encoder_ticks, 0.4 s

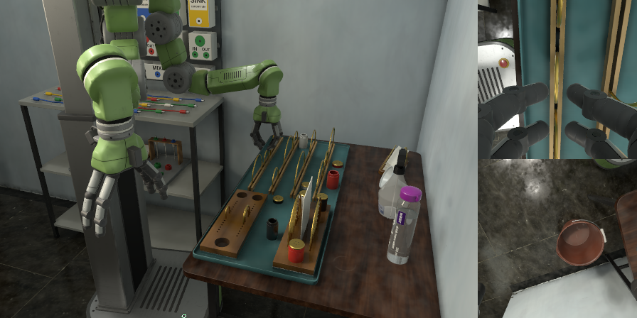R joints 70 -32 85 61 116 152 -15, 202 -536 275, 0 0 -100, 48 88 0, 126, tips 18 -74 147, 18 74 147, -18 74 147, -18 -74 147. L joints -3 -12 14 99 135 127 -52, 394 177 92, -1 -1 -100, 99 -17 0, 14, tips 18 15 147, 18 -15 147, -18 -14 146, -18 15 147. Torso joints 777. Base. Camera 511 -1138 698, -14 88 -45, 99 16 -1
2848,1682,3018,2743,3369,3782,1873,126,18,-74,147,18,74,147,-18,74,147,-18,-74,147,2011,1914,2210,3175,3586,3498,1458,14,18,15,147,18,-15,147,-18,-14,146,-18,15,147,777,0,0,2048

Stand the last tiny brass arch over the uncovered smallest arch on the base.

2847,1682,3018,2744,3369,3782,1873,126,18,-74,147,18,74,147,-18,74,147,-18,-74,147,2029,1932,2168,3136,3642,3394,1500,14,18,15,147,18,-15,147,-18,-15,146,-18,15,147,777,0,0,2048
